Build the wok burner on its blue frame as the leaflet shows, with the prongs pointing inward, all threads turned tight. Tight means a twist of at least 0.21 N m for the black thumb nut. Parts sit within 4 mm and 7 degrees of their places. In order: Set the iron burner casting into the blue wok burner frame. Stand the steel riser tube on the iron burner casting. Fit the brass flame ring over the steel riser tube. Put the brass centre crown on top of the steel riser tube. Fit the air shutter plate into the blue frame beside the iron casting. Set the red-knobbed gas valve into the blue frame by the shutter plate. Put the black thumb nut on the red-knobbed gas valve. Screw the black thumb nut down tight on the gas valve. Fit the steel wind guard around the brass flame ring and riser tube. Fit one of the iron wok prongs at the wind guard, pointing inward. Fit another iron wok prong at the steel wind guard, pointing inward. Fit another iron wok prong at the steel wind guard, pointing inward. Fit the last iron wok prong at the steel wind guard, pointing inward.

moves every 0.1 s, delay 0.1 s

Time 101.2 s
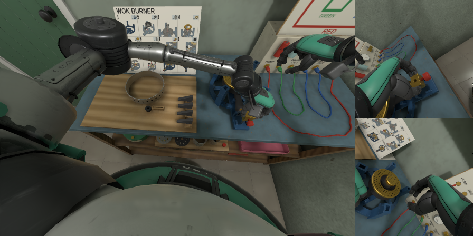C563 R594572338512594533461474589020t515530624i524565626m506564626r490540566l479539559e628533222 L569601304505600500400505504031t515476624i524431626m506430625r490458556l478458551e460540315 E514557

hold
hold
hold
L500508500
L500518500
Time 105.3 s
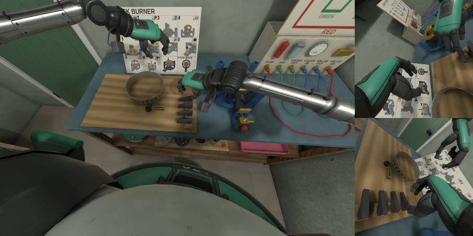C563 R508600331496597523418484555036t515521624i524572625m506572626r490540566l479539559e604553267 L477573362507594533406518471040t515481624i524425626m506425625r490460566l478461559e387528285 E514557

R443518496492490497500 L481499512
R443516497492489497500
R443517496492489497500 L500499500500499500500
R445516497492490497500
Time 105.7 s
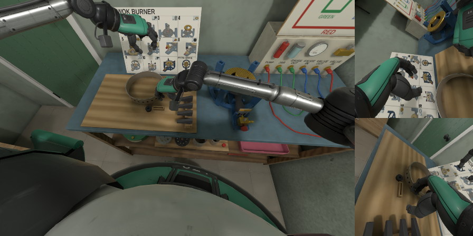C563 R484608329499599511410494543036t515521624i524572625m506572626r490540566l479539559e584555280 L468572367506594535407518468040t515481624i524425626m506425625r490460566l478461559e386528283 E514557

R452515497494491498500 L500499500500500500500
R463511498496493500500
R480506498498496501500
R493502499
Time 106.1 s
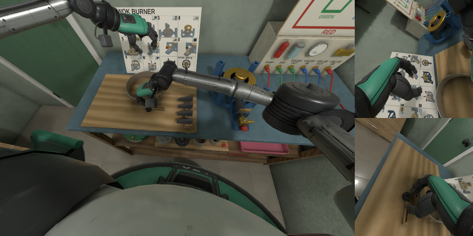C563 R466613327501600502405501532036t515521624i524572625m506572626r490540566l479539559e563557285 L468572367505594535407518467040t515481624i524425626m506425625r490460566l478461559e386528283 E514557

hold
hold
hold
hold
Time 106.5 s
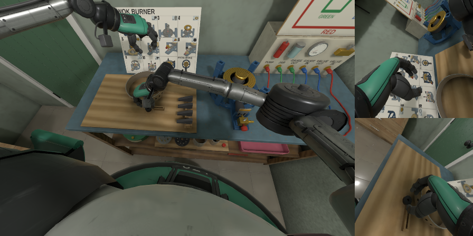C563 R463614327500600501405500530036t515521624i524572625m506572626r490540566l479539559e561558285 L468572367505594535407518467040t515481624i524425626m506425625r490460566l478461559e385528283 E514557

R501506500500500499500
R501513500
R500516500
R500514500t500503500i500498500m500496500
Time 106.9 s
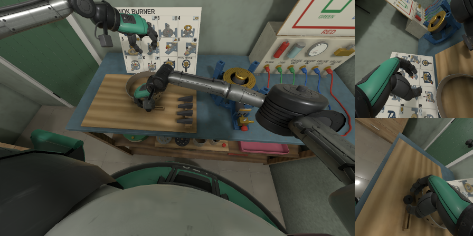C563 R463617327501600501405501530036t515521624i524572625m506572626r490540566l479539559e561559285 L468572367505594535407518467040t515481624i524425626m506425625r490460566l478461559e385528283 E514557

R500509500t500505500i500496500m500494500
R501504500t500505500m500494500
Rt500505500i500496501m500494500
Rt500505500i500496501m500494500
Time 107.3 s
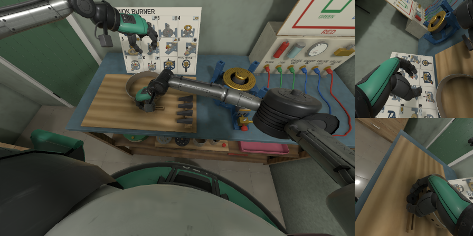C563 R463621327501600501405501530029t515524625i524570625m506567626r490540566l479539559e560560284 L468572367505594535407518467040t515481624i524425626m506425625r490460566l478461559e385528283 E514557

R500500500t499500500i500495500m500499499
Ri500493499
R501498500i500493499e502496502
R504485499500499500500t500506499i499498500m500498500e508490504
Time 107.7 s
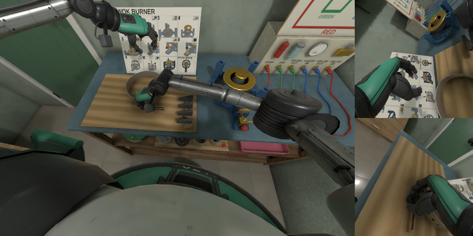C563 R463621327501600501405501530025t515525625i524564626m506565625r490540566l479539559e560560284 L468572367505594535407518467040t515481624i524425626m506425625r490460566l478461559e385528283 E514557

R511470498500497500500t501515497i499497499m500494499r500500498l500500499
R525463495500494500500t502520494i498493497m499491497r500500497l501500497
R538466492500491500500t502521494i498490497m499490496r500500497
R548474490500489500500t502520494i498489496m499489495r500500497l501501497
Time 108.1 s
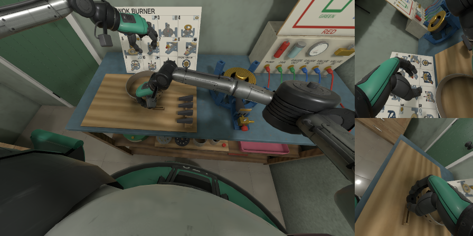C563 R466613326501600502404501528022t515527625i524563626m507564626r490540565l478539559e567556285 L468572367505594535407518467040t515481624i524425626m506425625r490460566l478461559e386528283 E514557

R552481490499487500500r500500497
R554486489499486500500r500500497l500500498e543493484
R554490489499486500500r500500497l500500498e541493482
R555493489499486500500
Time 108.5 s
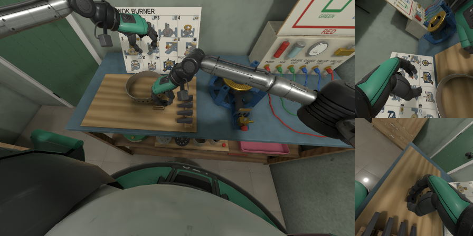C563 R488603322501600502401500510021t516528624i524563625m506564625r490540560l479540555e585553281 L468572367505594535407518467040t515481624i524425626m506425625r490460566l478461559e385528283 E514557

R556496488499486499500t501520494i499490497r500501498l500501498
R556496488499486499500
R556498488499486499500
R556499488499486500500r499501498l500501498
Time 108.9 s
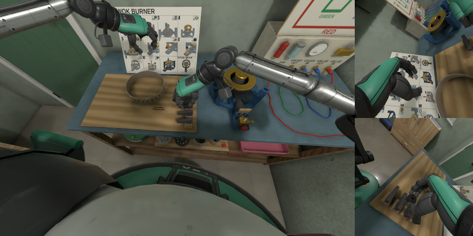C563 R510600318501600502400501491021t515528624i524562625m506564625r490541558l479541552e600551272 L468572367505594535407518467040t515481624i524425626m506425625r490460566l478461559e385528283 E514557

R555501488499486500500e526494475
R556502489499486500500e523492476
R556502489499486499500r500502499
R556502489500486499500
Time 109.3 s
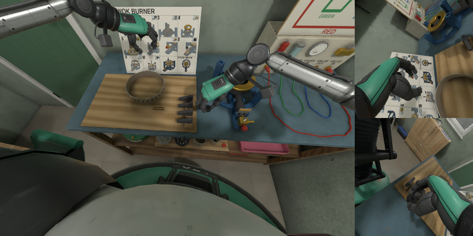C563 R530600314500600502403501475021t515528624i525562625m506564625r490542556l478542551e610549261 L468572367505594535407518467040t515481624i524425626m506425625r490460566l478461559e385528283 E514557

R556503489500487500500
R556504488499487500500
R554505489499487499500
R546504491499488499500e508493488
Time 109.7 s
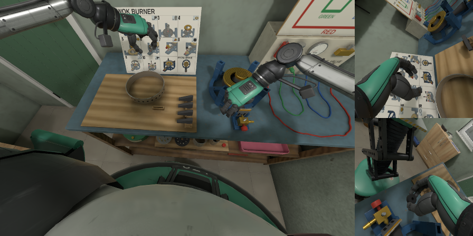C563 R552601309500600502410501457021t515528624i525562625m506564625r490543555l478542550e617548252 L468572367505594535407518467040t515481624i524425626m506425625r490460566l478461559e385528283 E514557

R534503493499491499500
R519502496499495500500
R507501498t500514496i498493498m500492497
hold
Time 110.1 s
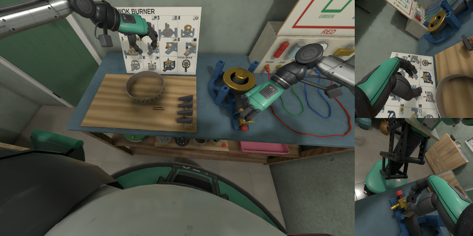C563 R569602306500600502417501444021t515528624i525562625m506564625r490543555l478542550e620546247 L468572367505594535407518467040t515481624i524425626m506425625r490460566l478461559e385528283 E514557

R500500500500500499500
hold
hold
R500502499502500501500
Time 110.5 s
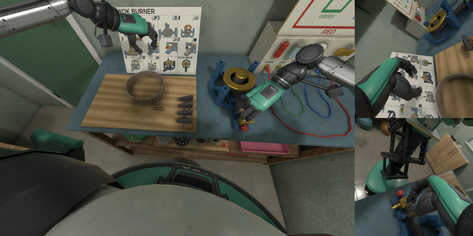C563 R570602306500600501417501444021t515527624i524563625m506564625r490543555l478542550e620546247 L468572367505594535407518467040t515481624i524425626m506425625r490460566l478461559e385528283 E514557

R501505498504500502500
R501505498
R501504499
R500504500
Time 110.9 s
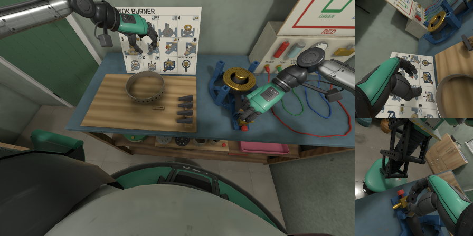C563 R570604306499600505417501444021t515527624i524563625m506564625r490543555l478542550e621546245 L468572367505594535407518467040t515481624i524425626m506425625r490460566l478461559e385528283 E514557

R500505500
hold
R500501500
hold
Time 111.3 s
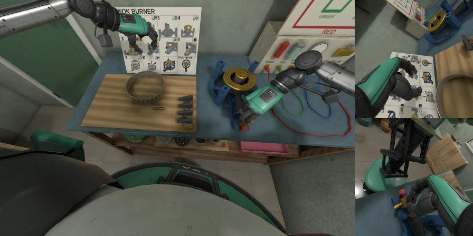C563 R570606306499600505417501444021t515527624i524563625m506564625r490543555l478542550e621546245 L468572367505594535407518467040t515481624i524425626m506425625r490460566l478461559e385528283 E514557

hold
R500502500501500500500
R500504500
R500505500
R500504500500503500500
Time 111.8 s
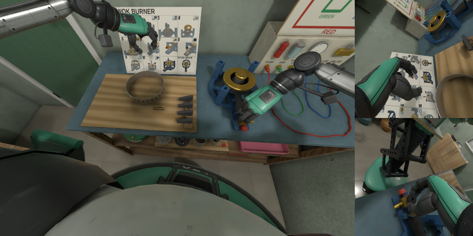C563 R570607306499600505417502444021t515527624i524563625m506564625r490543555l478542550e621547245 L468572367505594535407518467040t515481624i524425626m506425625r490460566l478461559e385528283 E514557

R500503500500519501500
R500501500500537502500
R500500500499548503500t501516496m500491496
R500500500499547503500t501513497i499494498m500493497e512487462
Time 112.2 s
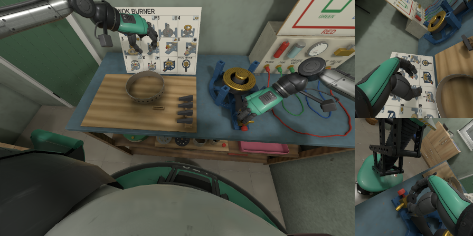C563 R570608306499600506409501458021t515527624i524563625m506564625r490543555l478542550e623546240 L468572367505594535407518467040t515481624i524425626m506425625r490460566l478461559e386528283 E514557

R500500500500531502500t501504499i500498499m500497499
R500499500500513501500t501499500i500501500m499500500 L500500500
Rt501498500i500501500m500501500
Rt501498500i500502500m500501500
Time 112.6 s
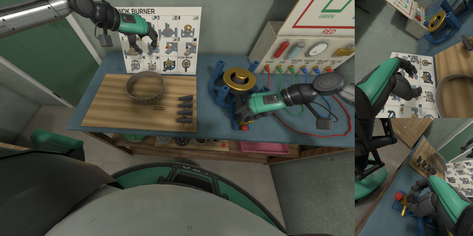C563 R570608306499600505401498510023t514526624i524563625m506565626r490543555l478542550e626543229 L468572367505594535407518467040t515481624i524425626m506425625r490460566l478461559e385528283 E514557

Rt500498500i500503500m500502500
Rt500495500i500507500m500505500r500499501l500499501
Rt500497500r500497503l501497503
Rt500499500r500499505l500499504
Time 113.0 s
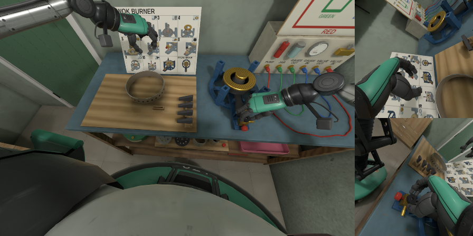C563 R570607306499600505401498510028t515524624i524566625m506567626r490543555l478542550e626543229 L468572367505594535407518467040t515481624i524425626m506425625r490460566l478461559e385528283 E514557

R500500501r500499504l500499503
R500500506498497499500r500499506l501499505
R499501511496495498500l501499504
R492501512497496498500r500500504l501500504
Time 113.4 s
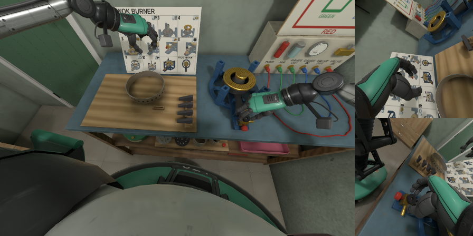C563 R570608307499600504400498509035t515522624i524571625m506571626r490540562l478539556e626543231 L468572367505594535407518467040t515481624i524425626m506425625r490460566l478461559e385528283 E514557

R485501507r500500502
R487499489500499499500l500500501
R495499472
R514500469t504505500
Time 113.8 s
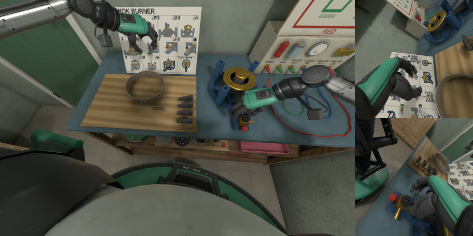C563 R566608309501600502400501505037t514519625i524571625m506571626r490540566l479539559e624545235 L468572367505594535407517467040t515481624i524425626m506425625r490460566l478461559e385528283 E514557

R527499479t509509500
R522499500t504506500
R506500517t500501500
R502501527m500496499
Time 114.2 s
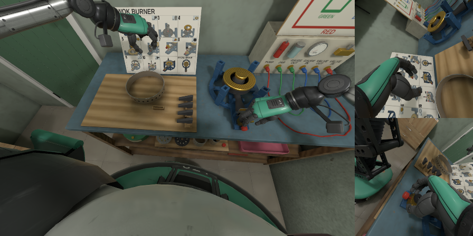C563 R573608301501600502400501505035t516523625i524572625m506575626r490540566l479539559e627542228 L468572367505594535407518467040t515481624i524425626m506425625r490460566l478461559e385528284 E514557

R505501529m499494498
R491500519i499499500m499493498e495503519
R475500506i498493499m500497499e496501514
R475500485i499494499m500500501
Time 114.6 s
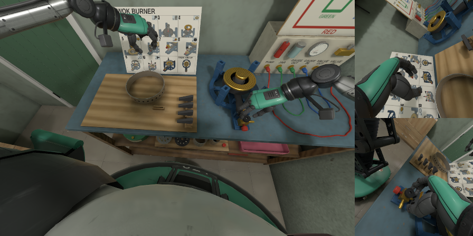C563 R572608310501600501400501505035t515523625i525575626m506571625r490540566l479539559e625545235 L468572367505594535407518467040t515481624i524425626m506425625r490460566l478461559e386528283 E514557

R489499470i500499500
R513500469m500501500
R527500480t508508499
R522500501
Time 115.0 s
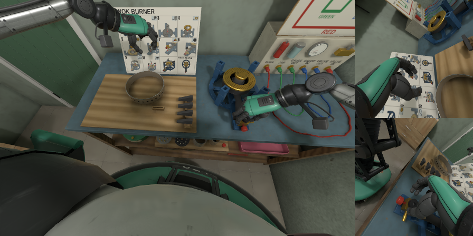C563 R568608302501600502400501505037t513519625i524571625m506571626r490540566l479539559e626543230 L468573367505594535407518467040t515481624i524425626m506425625r490460566l478461559e385528283 E514557

R505500518t501501500
R502500527
R505500528t499499500m499494499
R491500519500501500500m499493499
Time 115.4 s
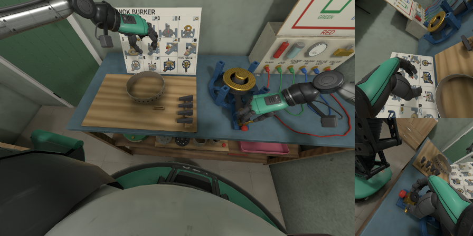C563 R573608306501600501400501504037t516523624i524572626m507576626r490540566l479539559e626544232 L468572367505594535407518467040t515481624i524425626m506425625r490460566l478461559e386528283 E514557

R475500507i498493499
R475500486i499495499m499500500e502497497
R489499470i500499500m500501500
R513500469t504504500
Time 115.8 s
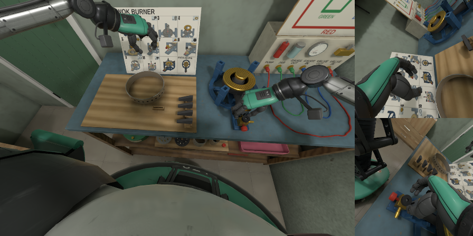C563 R566608308501600502400501505037t512519624i524571625m506570625r490540566l479539559e624545236 L468572367505594535407517467040t515481624i524425626m506425625r490460566l478461559e385528283 E514557

R527500479t508509500i500501500
R522499501
R506500517t500501500
R502500528
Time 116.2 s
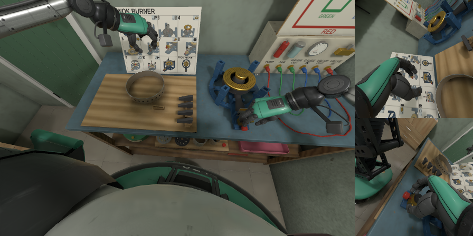C563 R573608301500600501400500505035t516523624i524571625m507574626r490540566l479539559e627542228 L468572367505593535407518467040t515481624i524425626m506425625r490460566l478461559e385528283 E514557

R505501529m499494499
R491500519m499493498
R475500506i499493499m500497499
R475499486m500501500
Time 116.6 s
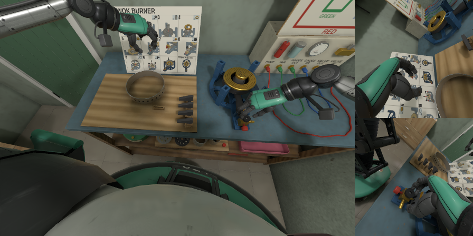C563 R572608310500600501400500505035t515523624i524575626m506571625r490540566l479539559e625545235 L468572367505594535407518467040t515481624i524425626m506425625r490460566l478461559e386528283 E514557

R489499470i500499500
R513500469
R527500479t508508500
R522499501e502493495
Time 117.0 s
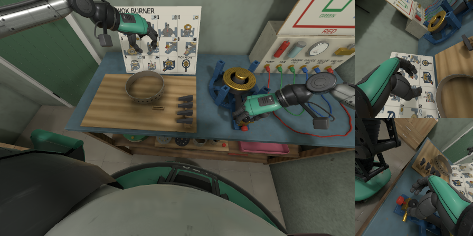C563 R567608303501600501400501505041t510516625i524571625m506571625r490540566l479539559e626543229 L468572367505594535407517467040t515481624i524425626m506425625r490460566l478461559e385528282 E514557

R505500518t501501500
R502501528t499500500m500496500
R506501528m499493499
R500500517m499493499
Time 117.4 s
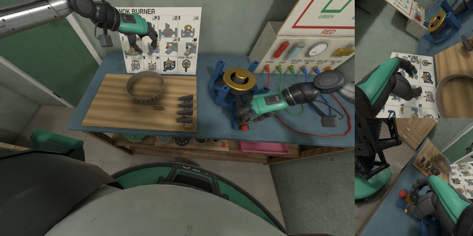C563 R573608306500600501400500504037t516523624i524572625m507577626r490540566l479539559e626543232 L468572367505594535407518467040t515481624i524425626m506425625r490460566l478461559e386528283 E514557

R490500506i498493499
R489500500i498492499m500501500
hold
Ri500500501
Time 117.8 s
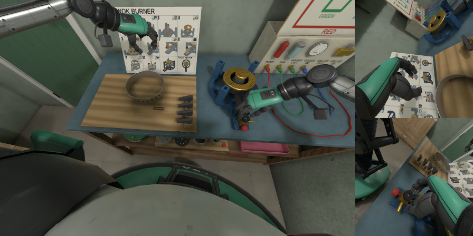C563 R571608310500600501400500505033t515523624i524572625m506570625r490540566l479539559e624545236 L468572367505594535407518467040t515481624i524425626m506425625r490460566l478461559e385528283 E514557

hold
R498500500
R492499501
R485499500
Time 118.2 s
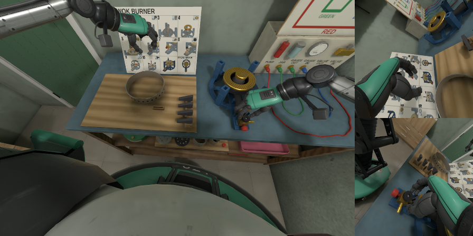C563 R570608310501600501400501505034t515523624i523571626m506571625r490540566l479539559e624545236 L468572367505594535407518467040t515481624i524425626m506425625r490460566l478461559e385528283 E514557

R486499486i500500499
R495500471
R514500469
R528500479t509509500
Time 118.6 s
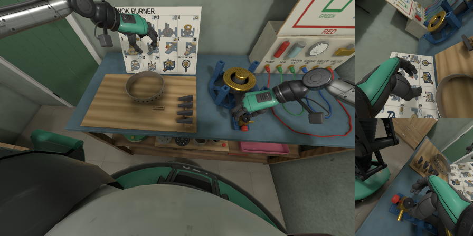C563 R566608305501600502400501505041t508515624i523571625m506571625r490540566l479539559e625544232 L468572367505594535407517467040t515481624i524425626m506425625r490460566l478461559e385528282 E514557

R522499500
R505500517t501501500
R502500528
R505501529t499499500m498494499e495504522
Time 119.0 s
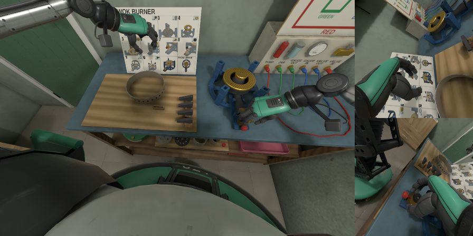C563 R573608303500600501400500504036t516523624i523571625m508576626r490540566l479539559e626543230 L468572367505593535407518467040t515481624i524425626m506425625r490460566l478461559e385528284 E514557

R491500519i500499500m499493499
R475500506i499493500
R475500485i499495500m501500500
R490499470i500499500m500501500
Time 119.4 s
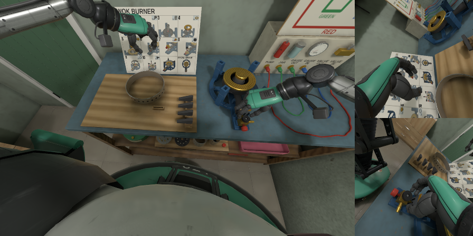C563 R569608310500600501400500505034t515522624i524572625m506570625r490540566l479539559e624545236 L468572367505594535407518467040t515481624i524425626m506425625r490460566l478461559e385528283 E514557

R513500469
R527500480t507509500
R522500501
R506500518t500501500
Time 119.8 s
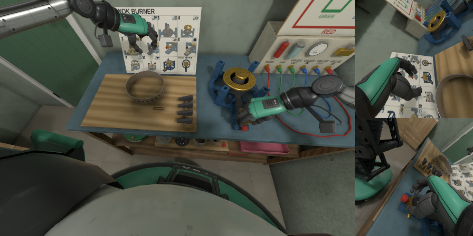C563 R572608301501600502400501505035t515521625i524571625m506571625r490540566l479539559e627542228 L468572367505594535407518467040t515481624i524425626m506425625r490460566l478461559e385528283 E514557

R502500528
R505500529m499494499
R491500519m499493499e495504519
R475500506i498493499e496502514
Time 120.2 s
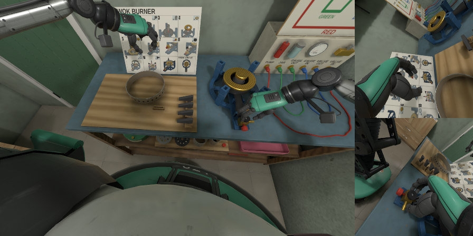C563 R573608308500600501400500504038t515523625i525577626m506573626r490540566l479539559e625545234 L468572367505594535407518467040t515481624i524425626m506425625r490460566l478461559e386528283 E514557

R475500486i499495499m500500499e501498497
R489499471i500499500m500501500
R513500469
R527500479t508509499i500501500
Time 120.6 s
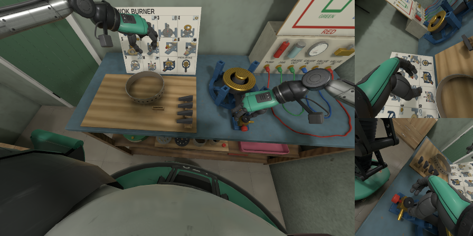C563 R566609305501600502400501505041t508515625i524571625m506571625r490540566l479539559e625544233 L468572367505594535407517467040t515481624i524425626m506425625r490460566l478461559e385528282 E514557

R522499500t504505499
R506500518t501501500
R502500528
R504501529t499499500m499494498
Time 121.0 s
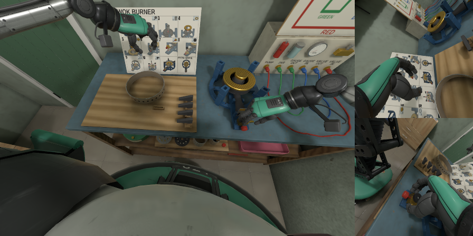C563 R573609303500600501400500504036t516523624i524571625m507577626r490540566l479539559e626543230 L468572367505593535407518467040t515481624i524425626m506425625r490460566l478461559e385528284 E514557

R491500519m499492498
R475500506i498493499m500497499
R475499485m500500501
R489499470i500499500e507490479
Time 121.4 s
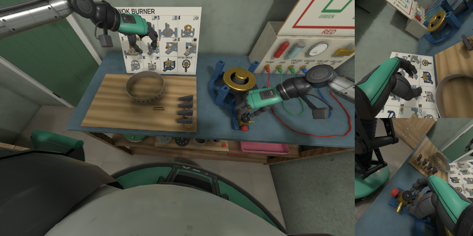C563 R569609310501600501400500505034t515522624i524572625m506570625r490540566l479539559e624546236 L468572367505594535407517467040t515481624i524425626m506425625r490460566l478461559e385528283 E514557

R513500469m500501500
R527500480t508509500m500501500
R522500501t503505500
R506500518t500501500
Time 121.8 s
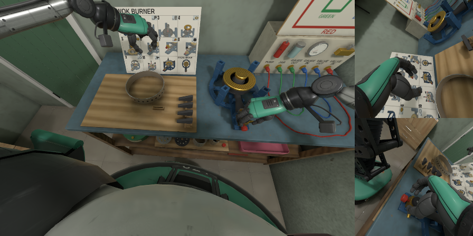C563 R570609301501600502400501505036t514520624i524571625m506571625r490540566l479539559e627542227 L468572367505594535407518467040t515481624i524425626m506425625r490460566l478461559e385528283 E514557

R502500527
R506501528m499494498
R500501518m499492498
R490500507m499496499
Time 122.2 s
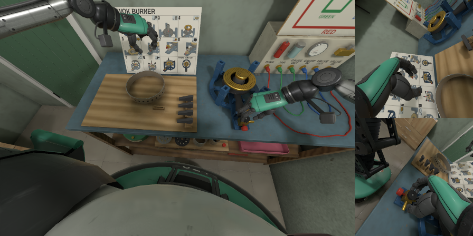C563 R573609308500600501400500504038t515523624i525578626m507573626r490540566l479539559e625544234 L468572367505594535407518467040t515481624i524425626m506425625r490460566l478461559e386528283 E514557

R489500500i498492499m500500501
Ri499496500m500502501
Ri500499500
Ri501501500
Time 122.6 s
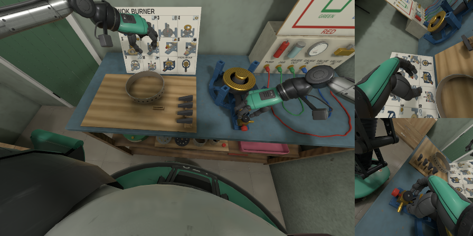C563 R570609310501600501400501505033t515523624i523570625m506571625r490540566l479539559e624545236 L468572367505594535407518467040t515481624i524425626m506425625r490460566l478461559e385528283 E514557

R498499500
R492499501i500501500
R485499500
R486500486
